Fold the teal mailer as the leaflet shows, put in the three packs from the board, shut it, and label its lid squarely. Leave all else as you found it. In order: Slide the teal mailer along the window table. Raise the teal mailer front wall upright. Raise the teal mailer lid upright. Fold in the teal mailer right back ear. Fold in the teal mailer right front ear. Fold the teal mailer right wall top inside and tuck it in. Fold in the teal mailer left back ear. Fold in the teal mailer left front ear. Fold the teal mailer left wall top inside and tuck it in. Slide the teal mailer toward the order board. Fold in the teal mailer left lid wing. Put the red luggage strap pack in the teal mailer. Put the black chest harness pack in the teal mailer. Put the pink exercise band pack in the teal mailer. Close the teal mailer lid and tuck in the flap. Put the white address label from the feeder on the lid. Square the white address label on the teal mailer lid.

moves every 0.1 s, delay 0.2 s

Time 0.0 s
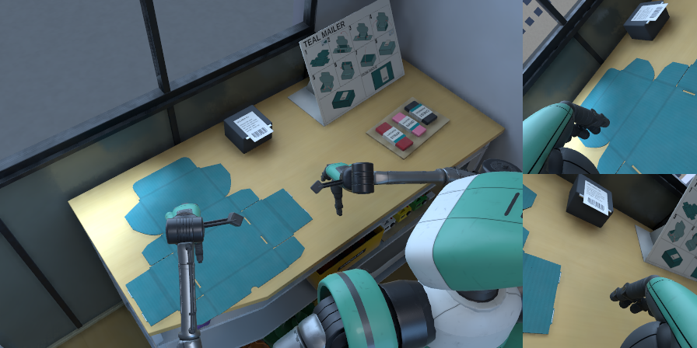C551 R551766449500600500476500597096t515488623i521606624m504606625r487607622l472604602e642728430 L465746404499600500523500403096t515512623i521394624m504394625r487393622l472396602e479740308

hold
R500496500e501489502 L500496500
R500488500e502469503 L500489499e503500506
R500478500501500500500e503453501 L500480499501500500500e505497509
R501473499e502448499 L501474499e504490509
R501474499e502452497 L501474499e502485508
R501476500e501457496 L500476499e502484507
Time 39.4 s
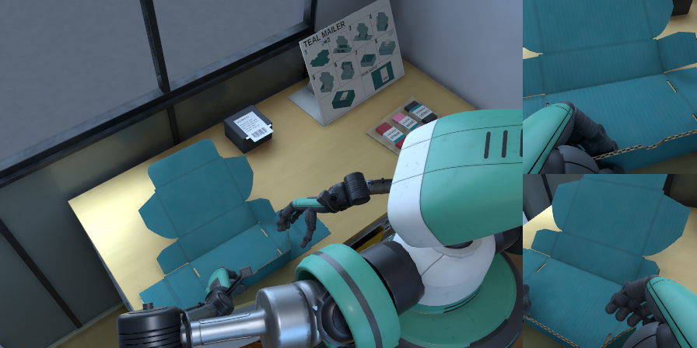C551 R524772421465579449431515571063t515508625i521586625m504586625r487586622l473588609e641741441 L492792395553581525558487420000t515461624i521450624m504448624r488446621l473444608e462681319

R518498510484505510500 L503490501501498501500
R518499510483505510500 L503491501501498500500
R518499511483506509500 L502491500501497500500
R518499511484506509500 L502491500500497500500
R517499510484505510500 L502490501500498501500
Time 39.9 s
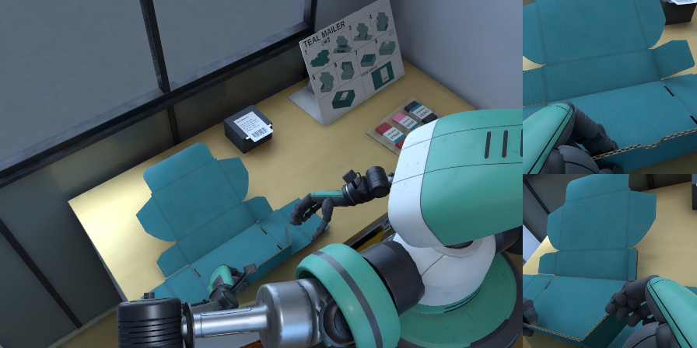C551 R532770426448554434434524571062t515508625i521586625m504586625r487586622l473588609e658737439 L494787395551582528562488422000t515461624i521450624m505448624r488446620l473444608e462676321

R518502509484505510500 L502489501500498501500
R518509509486504508500 L497483505501498501500
R518518506490503505500 L494476508
R518527503494502503500 L489467512502499501500
R518534500497501502500 L486462515502499502500
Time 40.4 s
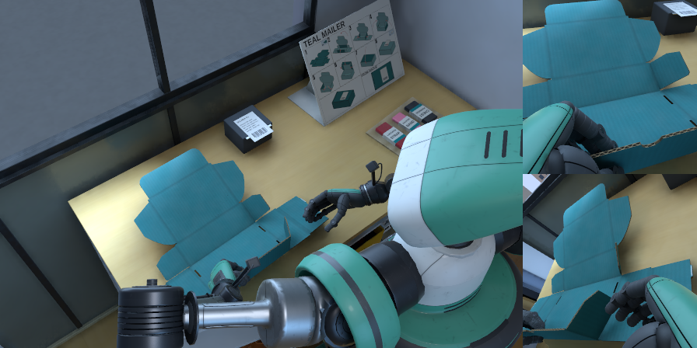C551 R541771431436526428436532569062t515508625i521586625m504586625r487586622l473588609e669730437 L493780396548582531565490424000t515461624i521450624m505448624r488446620l473444608e464670323

R515531499l497500500 L487466513
R510522498l496501500 L492476509501500500500
R504510499l498500500 L496489505
L498497502t503469485m500506496r501501500
Lt504469485r500498501
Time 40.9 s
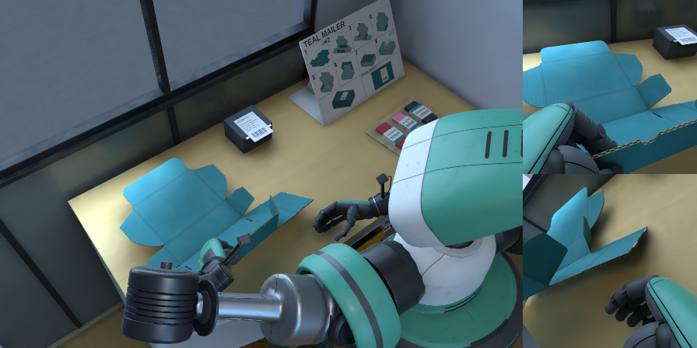C551 R548785431434522428436533569062t515509625i521586625m504586625r487586622l472588609e672736427 L488765402546582532565493425000t515462624i521449624m505449623r488450619l473444608e469655323

hold
R500500500
hold
hold
Re500507490
Re499514481
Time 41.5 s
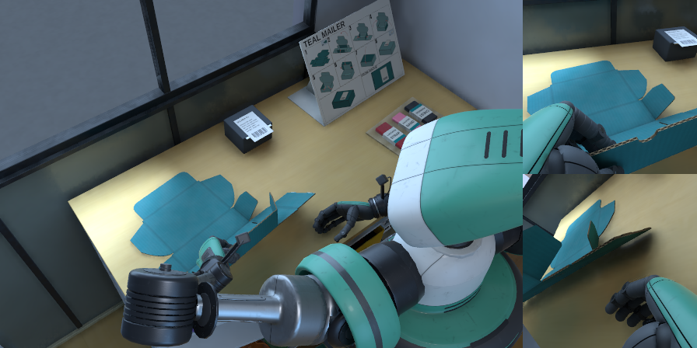C551 R548785431434522428436533569062t515509625i521586625m504586625r487586622l472588609e672737427 L488765402547582533565493425000t515461624i521449624m505449623r488448620l473444608e469655322

R500500499e498517475
Re496518473 Lt505470486i498518491
Re494518471
Re493516474
hold
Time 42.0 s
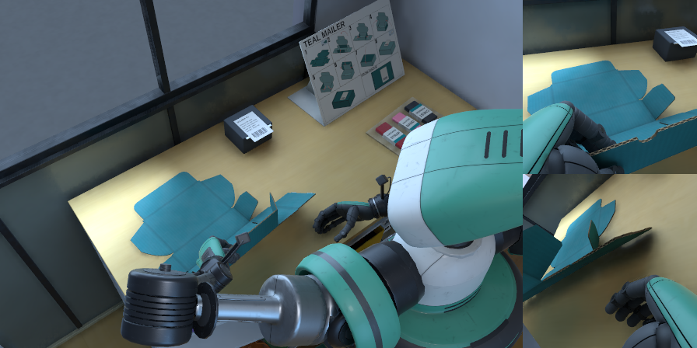C551 R548785431434522428436533569062t515509625i521586625m504586625r487586622l472588609e671743418 L488765402547582533565493424000t515461624i521449624m505449623r488448620l473444608e469655322

hold
hold
R496500503
R491500506
R483500510
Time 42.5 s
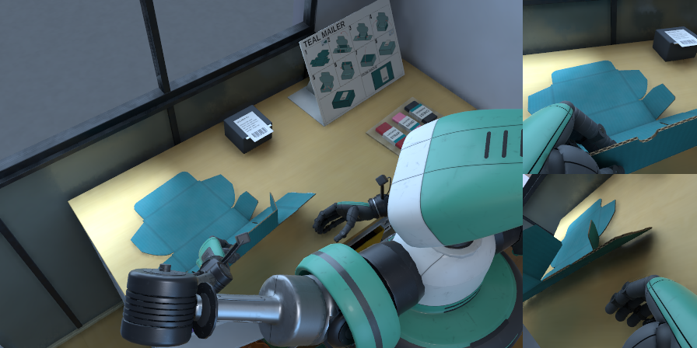C551 R548785431434522428436533569062t515509625i521586625m504586625r487586622l472588609e669747411 L488765402547582533565493424000t516461624i521449625m505449623r488448620l473444608e469656322

R478500514 L500500499
R476500516500500499500 L501503498
R479500513 L504507496i498519490
R486500507 L508515492499500499500
R494500501 L511523489498500499500
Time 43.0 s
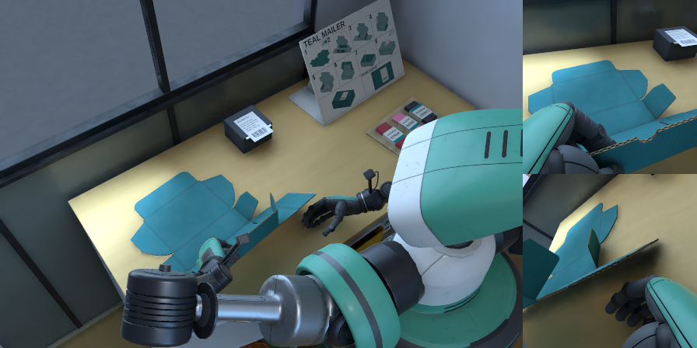C551 R540785437434522428436534569062t515509625i521586625m504586625r487586622l472588609e660751415 L488765402547582533565493424000t516461624i521449625m505449623r488448620l473444608e469656322

R500500496500500500500 L511531488498500499500
R503499493 L510535488498500499500i499518491
R503500493i500499500 L509535490498500498500
R502499493t500499500i501500500m500501500r500501500l500501500 L507533492498500498500
R501499494501499500500 L506530495
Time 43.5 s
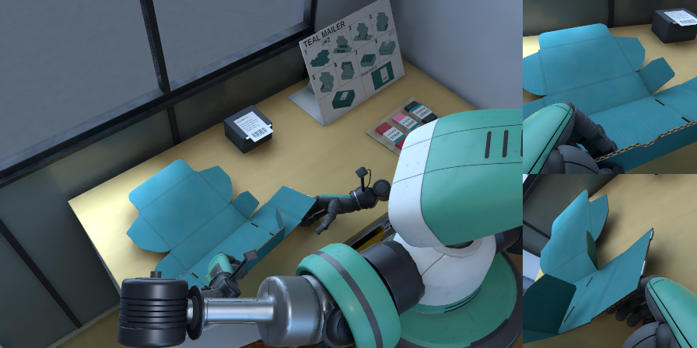C551 R536785437434522428436534569062t515509625i521586625m504586625r487586622l472588609e658752416 L493778397548582531565490425000t515461624i520450624m505449623r488447620l473444608e465666324

R500499495502499500500t500497500i501503500m500503500r500503500l500503500 L504525497498500499500
R497499493505499500500t500497500i501504500 L502518498
R493499491509499500500t500497500l500501500 L500514498
R489498488514498500500t500496500i502502500m500504500r500504500l500504499 L499511498i499515492
R487499487516497499500i502502501l500503499 L500508498t504467483i499513493m500505498r500501500
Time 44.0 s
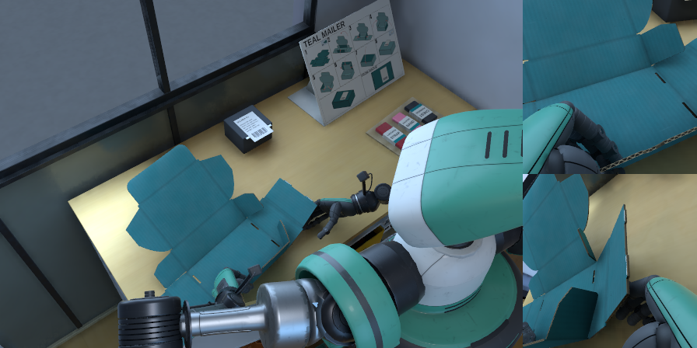C551 R537785434435524428436533569067t515507625i520589625m504587625r487588622l473590609e659751415 L496790395550581530565488425000t515462624i520450624m505447623r488447620l473444608e461680323

R488499487516495498500t500495500i501506500m500505500r500505500l500504498
R487499491515494499500t500497500i501503500m500502500r500502500l499503499
R489500497513493500500t500494500i501506500m500505501r500505500l499505498 Li495512495
R490500503511491501500t500497500m500503500r500503500l499504498
R492502510509489503500t500494500i501508499m500506500r500506500l500505498
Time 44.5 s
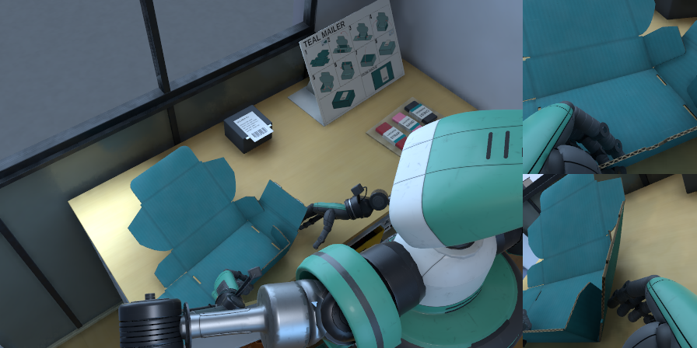C551 R532785429439543433432516572077t515501625i521594625m504593625r487593622l473593608e657752416 L495792395549582530565488425000t518462624i525451623m505447623r488446620l473444608e461681323

R492503517507488506500 Li500516493
R491505521506488507500t500495499i501507498m500506500r500506500l500505498
R488504524505491507500i502506499m500503500r500503500
R483502527503496505500t500497499m500503500r500503500
R479501529501503503500i501503499m500502500l500502499
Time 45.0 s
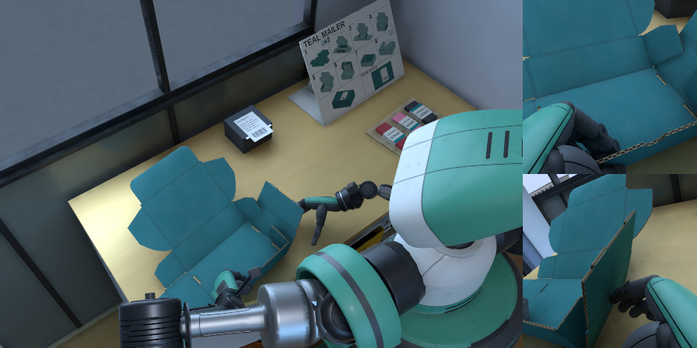C551 R528787434449551431419499559093t515493624i521602625m504600625r487601622l472600605e650752423 L495793395549582529565488425000t518461623i526449625m505447623r488446620l473444608e461681323

R479500527499509500500i501501499
R481499523498514499500i500499500
R483498520497516497500i500498500
R484498518495518496500i500496502r500501500 Li492516491r500501500
R484496520495519496500t500498500i500495502m500502500r500502500l500501499
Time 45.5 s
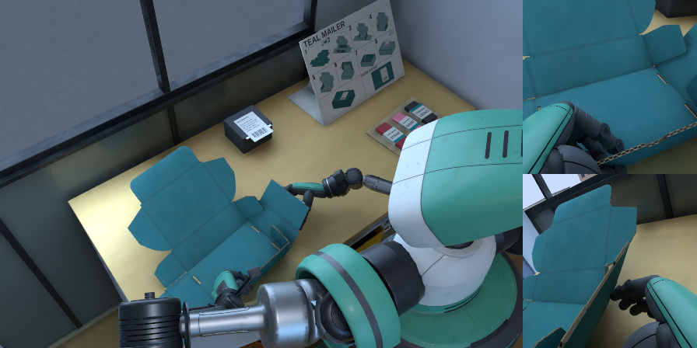C551 R518787448442549435424495565096t515491624i522606624m504603625r487603622l472603603e639753426 L495793395549582529565487425000t519461624i528449625m505447623r488446620l473444608e461681324

R483496521495518496500t500500501m501500500r500501500l500499500
R480495524495517495500t501498500i500502499m500502500r500502500l500502499
R478495526495515494500t502499500i500505499m500502500 Lt503469484i498516492
R481497522496512495500t503499500
R487498515497508496500
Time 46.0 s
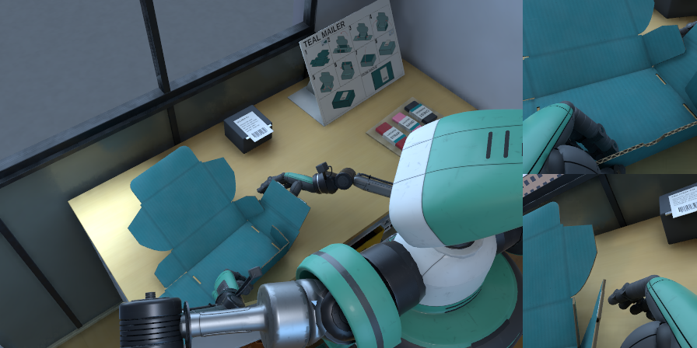C551 R509786459428549451447506585096t513488623i521601626m504604625r487605622l473600604e633754426 L495793395549582529565488425000t517460623i521448625m505446623r488446621l473444608e461681324

R493500508
Rt504501501 Li493517491
hold
hold
R497500500498499500500t502502501i500499501m500498500r500499500l500499501
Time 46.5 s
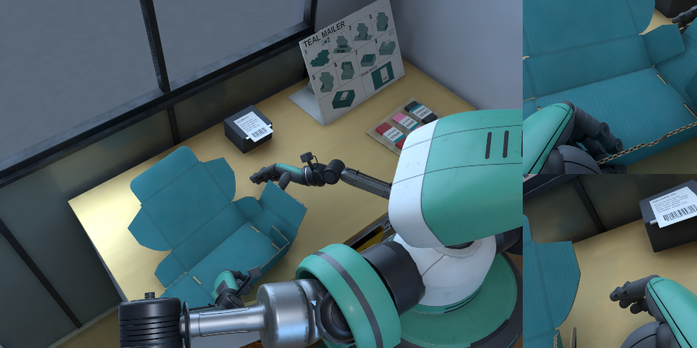C551 R503785466425551458458513590096t514487623i522605624m504606625r487606622l472605602e625754425 L495793395549582529565487425000t519461624i525449625m505447623r488446620l473444608e461681324

R495501501496497500500t502504502i500497501m500497500r500497500l500498501 Li497517492m500507497
R491502502492494500500t502505502m500497500 L500503500
R488503503489491500500t502503501i499500500m500499500r500499500
R485503502489489501500i500502499 L499503500t503469484i500515493
R484502500490487501500t502499500i500503499m500501500r500501500 L499503500
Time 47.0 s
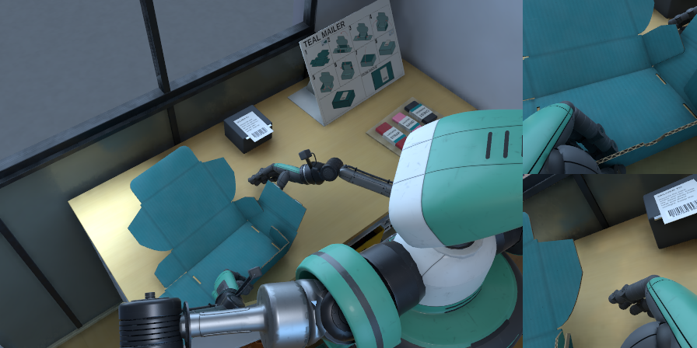C551 R502785466427550454455516588096t515490623i521602625m504604625r487604622l472603603e622752428 L495793395549582529565488425000t518460623i520448625m505446623r488446620l473444608e461681324

R484501495491485501500
R483500492493484501500 L500503499499500499500
R484499490496484502500t503498500
R486499489498486502500t504499500 L500503499
R491497489501490502500 L500503499499500499500
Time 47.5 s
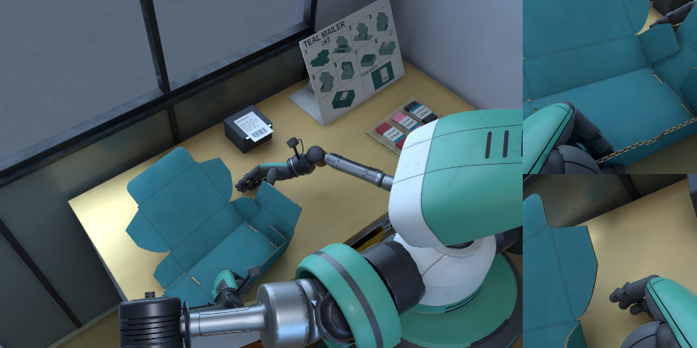C551 R494786464442537428434530569096t513491624i521604625m504604625r487604622l472603603e606744434 L495793395550582529565487425000t518460623i517448625m505447623r488446621l473444608e461681324

R497494490505494503500i500499500m500499500r500499500 L500503499498500498500
R502490491509498506500 L500503500497500497500
R506487490512501508500t502500500 L500502500497500497500
R509484487514502509500 L500502500497499497500
R511483484514503509500e539522491 L500503500497499497500
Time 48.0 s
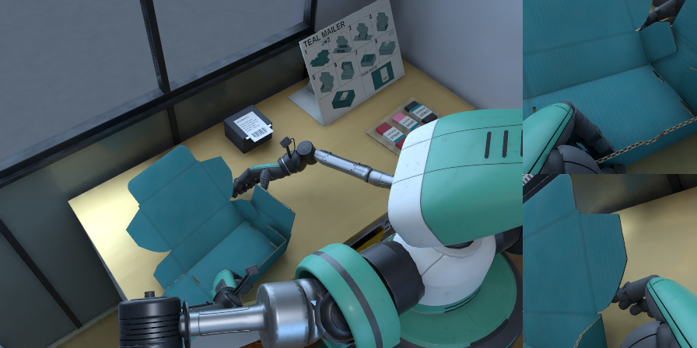C551 R491783458452537421421522558096t516490624i521603625m504604625r487604622l472603603e600741434 L495793395552581528564485425000t518460623i517448625m505447623r488446620l473444608e461681324

R514483481511504509500t501499500
R517484479509504509500
R518486479506503507500 L500502499500500500500t502469484i503516493
R518489480504503505500
R514493484502502504500 L501503499500500500500
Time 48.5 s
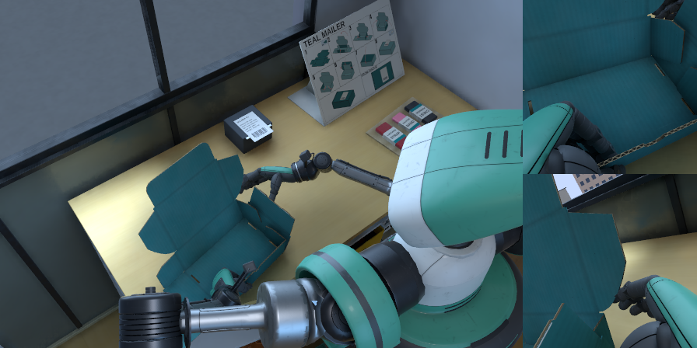C551 R497776452442545432423499564096t516491624i520603625m504603625r487604622l472603603e619752428 L495793395554580526564481426000t518460623i517448625m505446624r488446620l473444608e461680325

R509496488t501500500 L501503499500500500500
R504498494i502498501
Ri502496501
Ri502495502
Rt500499499i501495501
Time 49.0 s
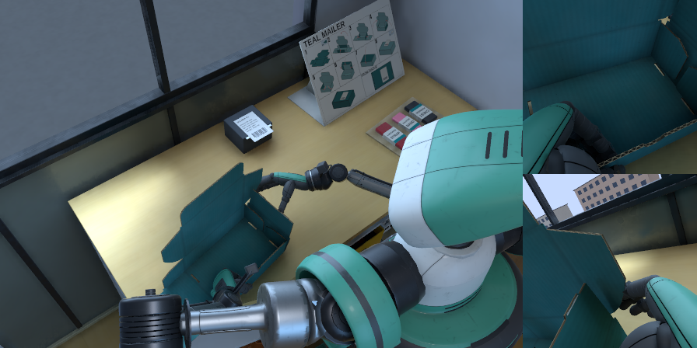C551 R504771444437545437426489566096t516491624i520604625m504603625r487604622l472603603e629755424 L495793395552581527564484425000t517460623i517448625m505446624r488446620l473444608e461681324

Ri501496501
Ri501496501
R498501499500501500500i500497501l500499501
R496501499499503499500t501500500 L500502499500499499500
R494501498498507498500t501501500m500499500r500499500 L499503500500499500500t501469484i503517492m500508497
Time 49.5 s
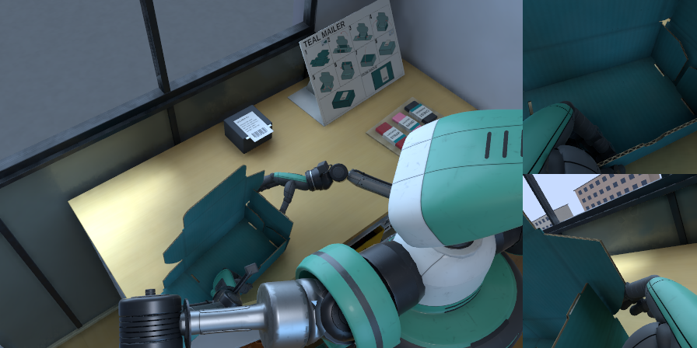C551 R504771444437544436426489566095t515491623i522598626m504603625r487604622l472603603e629755424 L495793395552581527564484425000t517460623i517448625m505446623r488446620l473444608e461681324

R491500496497511497500t502502500 L499503500500500501500
R489500494496513497500t502505501m500499500 L499503500500500501500
R490502494498514499500t502505502m500499500 L499503500501500500500
R491505493501515502500t503505502i500500501m500499500r500499500e496511470
R492507491504515504500i500501500e495511463
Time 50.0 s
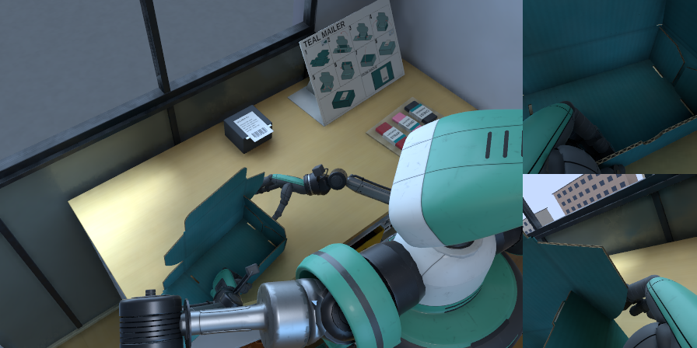C551 R501771443430544444435495576094t514491623i521597627m504603625r487603622l472601604e629757420 L495793396550582528565486425000t517460623i517448624m504447624r488447620l473444608e461681324

R493508491505513505500
R494508492504511505500t502504501i500499500 Li503518492r499500500
R495507494503508503500i501500500
Rt498502500 L500503500499500500500t500470485r500501500
Ri501503499 Li501517492
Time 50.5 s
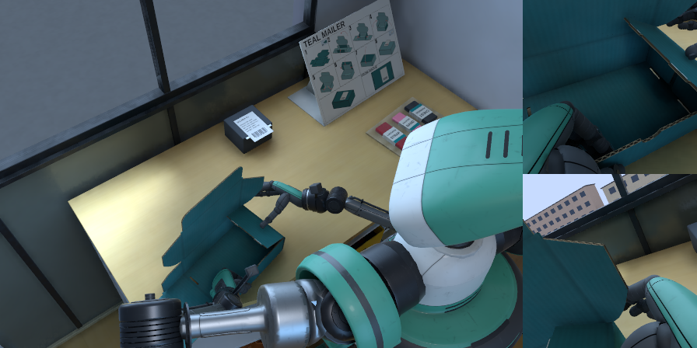C551 R498773442417541462454488588091t518494625i521599626m504602625r487602622l472601604e627761404 L494793396550581529565487425000t517460623i517448625m504447623r488447620l473444608e461682323

Rt497501500 L501503500
Rt496501500i500503499 Li500516493r500501500
R498503499500501499500t496500500i500504499m500501500r500501500 Li499514494
R498503500500503498500t495500500i500505499
R499504501499505495500t495499499i501505498m500502500r500502500l500501499 Li500516493
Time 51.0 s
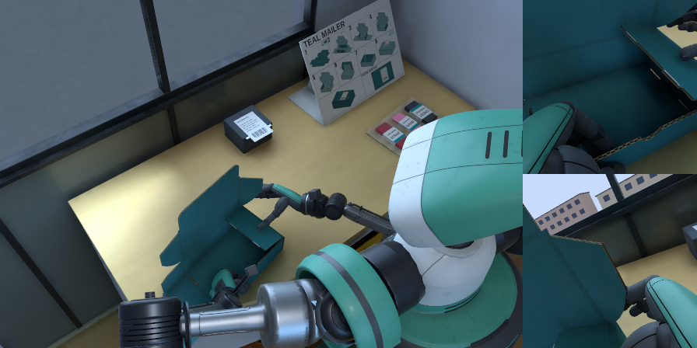C551 R498773441415540466457486589090t518496625i521599626m504602625r487602622l472601604e626762401 L494793396550582529565487425000t518460623i521447625m504448624r488448620l473444608e461681324

R499505501498508491500e483501471
R500505502497509490500i501503499e486500478 Li499514493
R500504502498507493500e499500501 Li497512495
Re511499523
Re516498534
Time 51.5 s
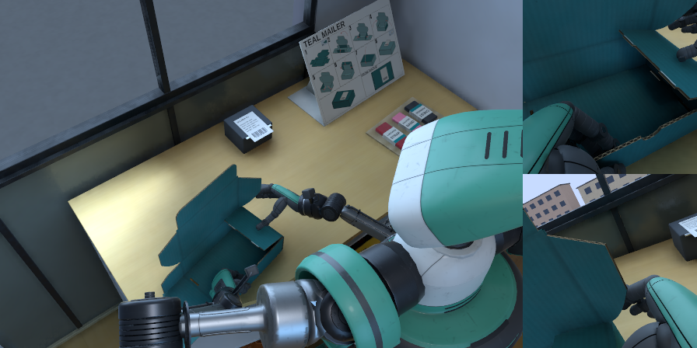C551 R498774442416547472465494593093t516496624i521603625m504604625r487604622l472602603e620762392 L494793396550582529565487425000t518460623i524447625m504448624r488448620l473444608e461681324

Re515496536 Li497514494m500507496
Re514494536
Re512492536
Ri500499500e510489536
Rt496499500e508487536 Lt499471485i498515493
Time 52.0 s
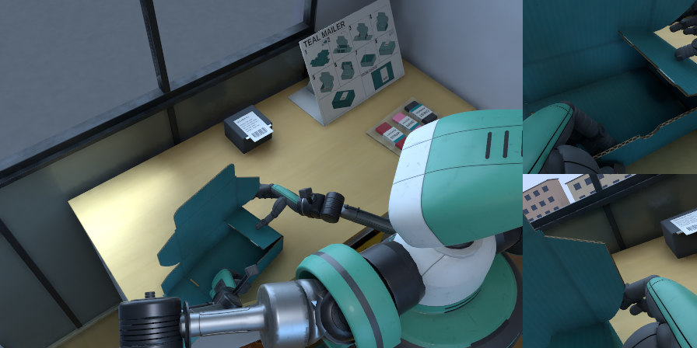C551 R498775442417549474468495594094t516496624i521605624m504604625r487604622l472602603e627761407 L494793396550582529565487425000t518459623i522446626m504447623r488448620l473444608e461681324

R500502502500502498500t496498499m500501500r500501500l500501500e504488530
R500503503498506493500i500502499e495494514
R499504503496511489500t495499499i500504498
R499504503496513487500t495501500i500505498
R499505504495512486500t496505502i500502499m500498500r500498500l500498501
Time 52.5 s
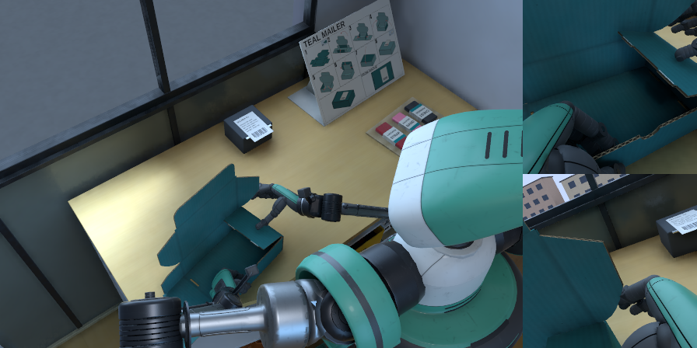C551 R498775443418552476471498596094t517494624i521601626m504604625r487605622l472604603e629756422 L494793396550582529565487425000t518459623i523447625m504447623r488448620l473444608e461681324

R499505503494511486500i500501500e479499498
R500506501492509487500t500504502i500499500m500496500r500497500l500497501
R501507498490506488500t501506501i500502499m500500501r500497500l500498501
R500507497489504489500t501514502i500497501m500499501r500496500l500498501
R500507495489503490500t501525501i500492502m500496500
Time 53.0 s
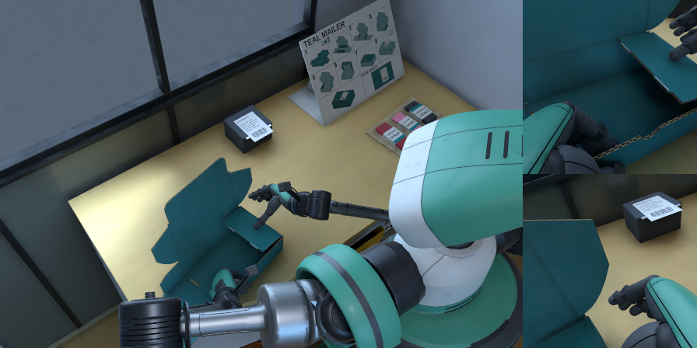C551 R499778444428568485492514599093t514493624i521601626m504602625r487603622l473601604e620756420 L494793396550582529565487425000t518459623i523447625m504447623r488448620l473444608e461681324

R500506496491502492500t501524501i500490503m500495500
R500504496493500493500t501531498i500486502m500492500l500499501
R500504497495500495500t499520498i500492501r500497500l500498501
R500504498496500496500t499522496i500491500m500493500r500496500l500497502
R501504498497499496500t498517495i500496498m500490499r500496500l500496502
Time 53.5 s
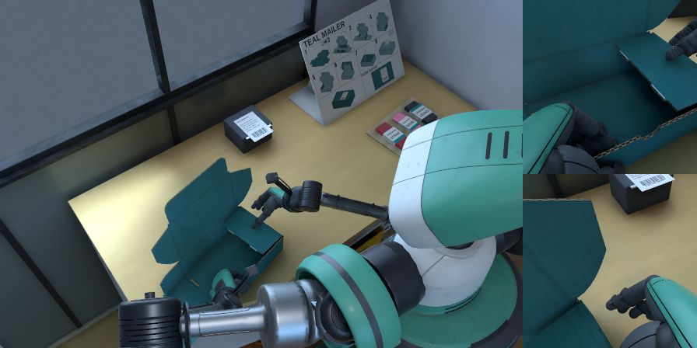C551 R500780441438574476499530595070t518511626i521593628m504598626r487599622l473599605e613755419 L494793396550582529565487425000t518459623i523447625m504447623r488448620l473444608e461681324

R501504498497499496500t497505498i500504498m500493499r500496500l500496502
R501504498498499496500t495490500i500505497r500493500l500494502
R500504498499500495500t495481501i501507497r500492500l499495502
R499505496501500494500t494484500i501501498m500497500r500491500l499495501
R498505495504501492500t495489499
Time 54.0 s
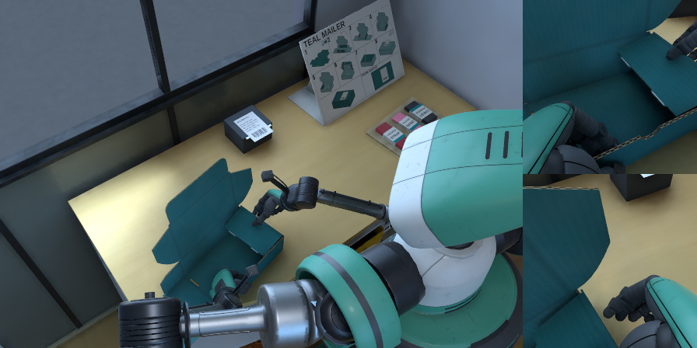C551 R500781439443576470500537593042t520527624i520581628m504586625r487593622l473594607e610754419 L494793396550582529565487425000t518459623i523447625m504447623r488448620l473444608e461681324

R498505496507503491500t497501500i500498500m500496500r500498500l500495500
R497505496509504491500t498504500m499500500r500496500l500495500
R497507497509504491500t499514500i500495500m500498500r500495500l500493500e485493502
R497509498510504491500t500511500m500499500e485491507
R497510501511505492500t500508500i500498500m500499500e484489509
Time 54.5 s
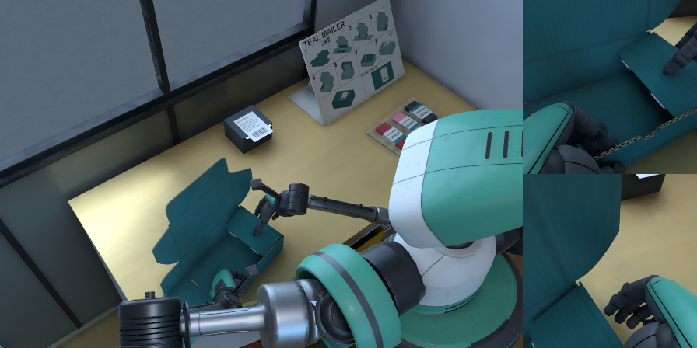C551 R500783437453586478508529595059t516509624i521583626m504582625r487584622l472585609e604753419 L494793396550582529565487425000t518459623i523447625m504447623r488448620l473444608e461681324

R497510502512506493500e483488509 Li496516493
R497509503512505493500e483487508
R497508503511504494500t499507500i500497500m500497500r500496500l500497500e483487506
R496506503511504495500t499507500e483486505 Li500518491r500502499
R495505504510504496500t499507499i500496500m500497500r500496500l500497500e483486504
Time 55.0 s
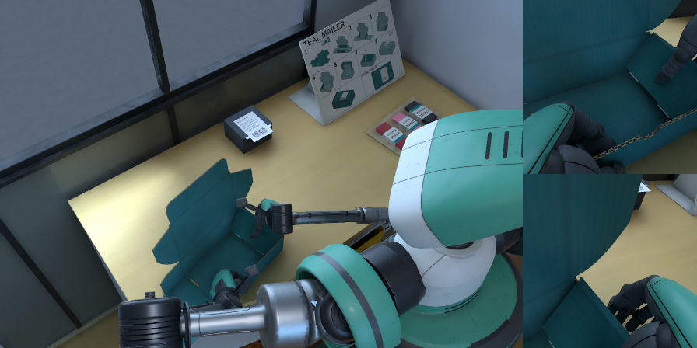C551 R499788437465593499520509598051t516515624i521579626m504582625r487579622l472580609e596747422 L494793396550582529565487425000t517459623i520446625m504447623r488448621l473444608e461681324

R496504504508503496500t500508499i500496500m500496500r500496500l500496500e485489502
R498503503t500509498i500495499m500496499r500496500l500496500e492494501
Rt500510498i500495499m500496499l500496500
R500500501500500500500t500511498i500495499m500496499r500497500l500497500
Rt500511498i500496499
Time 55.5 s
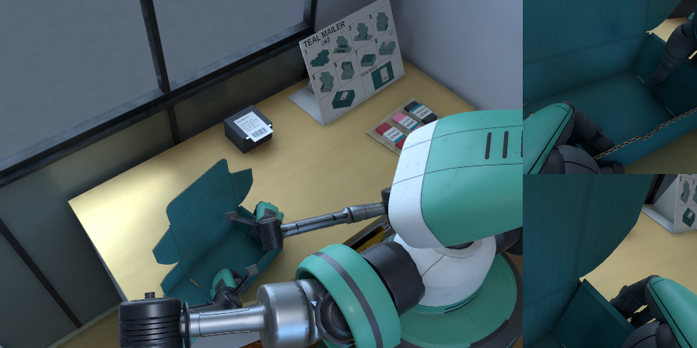C551 R498790439471595514525493597041t516520624i521575626m504577625r487574622l472576609e589741424 L494793396550582529565487425000t517459623i519447625m504447623r487448620l473444608e461681324

Rt500511498i500496499m500497500r500498500l500498500
Rt500511498i500496500m500496500r500497500l500497500
R498502502502501499500t500512498i500496500 L500503499
R497503503505502498500t500513497i500495500m500496500r500497500l500497500e490494497
R497504504506502497500t501515497i499493499m500496500r500497500l500497500 Lt499472486
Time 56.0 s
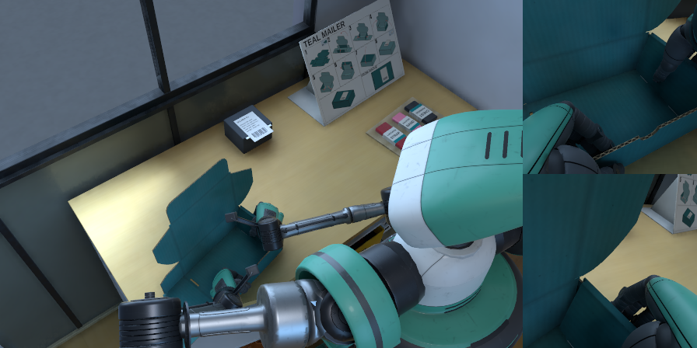C551 R498790439471595515525493597027t516527623i521568624m504571624r487569622l472571609e589741424 L494793396550581529564487425000t517459623i519447625m504447623r487448620l473444608e461681324

R498505505505502498500t501516496i500492499m500496500e491493499
R499505504503501499500t501518495i500492498m500497499r500498500l500498500e495494502
R500505504t500518494i500491497m500498499e497496503
R501506504t500519494e499498502
R501507504t500520494i500490497m500499500
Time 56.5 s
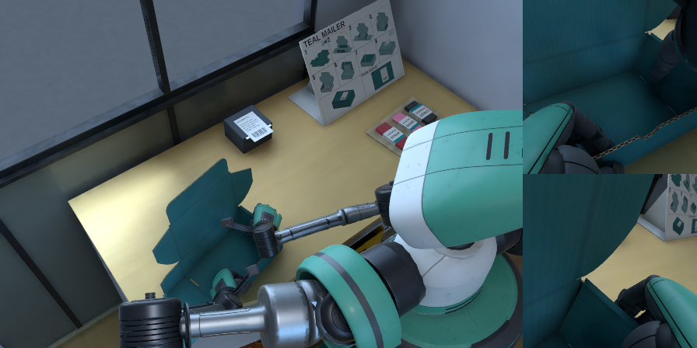C551 R497791439474594523528484595022t517528624i521566625m504565624r487565622l472567609e585738423 L494793396550582529565487425000t517459623i519446625m504447623r487447620l473444608e461682324

R502507505t500520494i500489497
R502507505t500521493i500488497m500499500
R502508505t499522493m500499500
R503508505t499523492i500487497
R503508505498500501500i500486496m500499499
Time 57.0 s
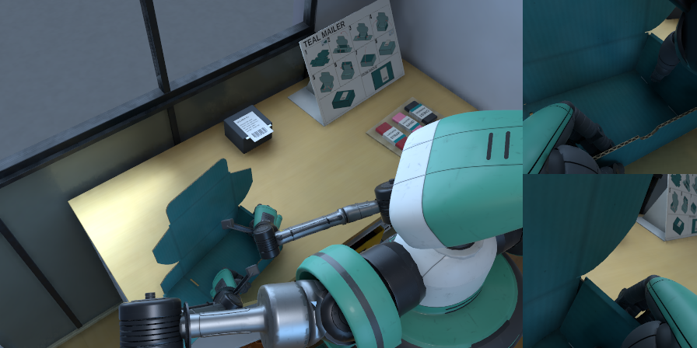C551 R497791439474594523527484595021t517530623i521567624m504564623r487564622l472567609e585738424 L494793396550581529565487425000t517459623i519446625m504447623r487447620l473444608e461682324

R503508506495500503500t499524491m500499499e508502509
R503507507493500505500t499524491i500485495m500498499e510499514
R504506507492500506500t499525490i500484495e513500515
R504505507492501506500t499526489e513501513
R503505506493501505500t499527489e511500511
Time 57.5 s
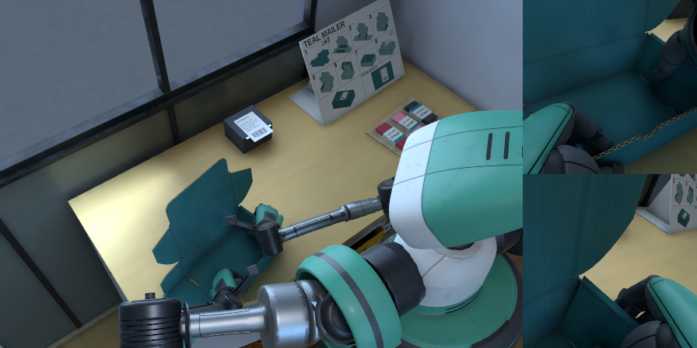C551 R497791439469593518528491596019t518531623i521566624m504562622r487564622l472567609e587738427 L494793396550581529565487425000t517459623i519446625m504447623r487447620l473444608e461682324

R502504505498502504500i499487496e505500506
R501503504504504503500
R500502503510507503500
R500502504513509503500
R500501504511507502500t501525490i499487496e488495493
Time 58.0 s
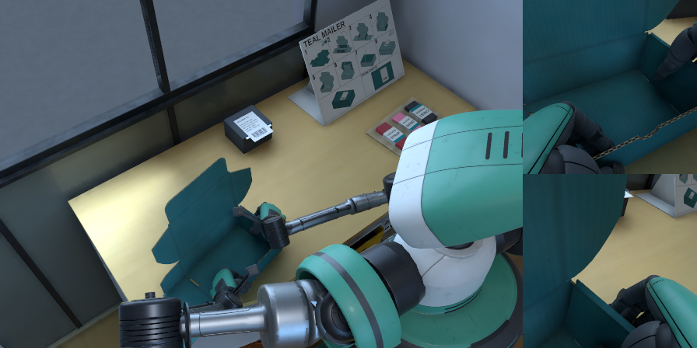C551 R498791439461591512530501595016t517532623i522564624m504561622r487564622l472567609e590738430 L494793396550582529565487425000t517459623i519446625m504447623r487447620l473444608e461682324

Re489487504
Re491482511
R500501506501501500500t502523491e491481511
R500501505505504501500
R500501505511507502500
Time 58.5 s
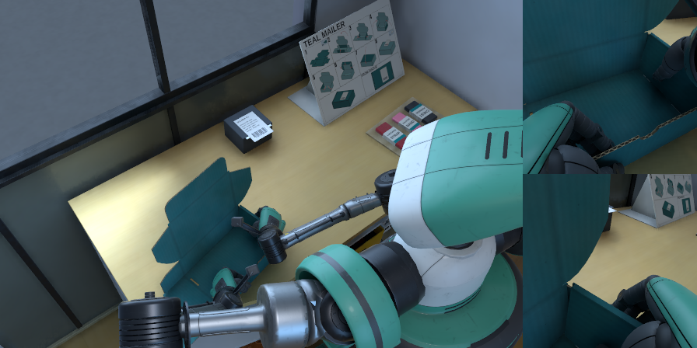C551 R497791439459587529540488591014t515533622i521564624m504561622r487564622l472567609e585734429 L494793396550581529565487425000t517459623i519446625m504447623r487447620l473444608e461682324

R499503504511508501500t503523491 Lt498473486i501519491m501509496
R499505504509508501500
R500508505506507501500
R500513505503506501500
R500515505502505501500t505525490i500490496
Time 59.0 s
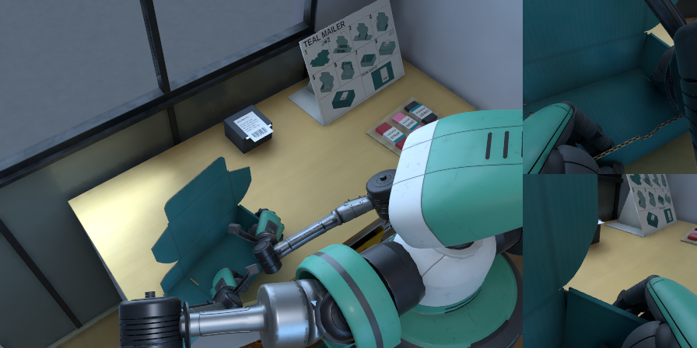C551 R497791440461582542548479585013t514534622i521563624m504561622r487564622l472566609e579732424 L494792396550581529565487425000t517458623i519446625m504446624r487447621l473444608e461682324

R500517505503505501500
hold
hold
hold
R500514505504505503500
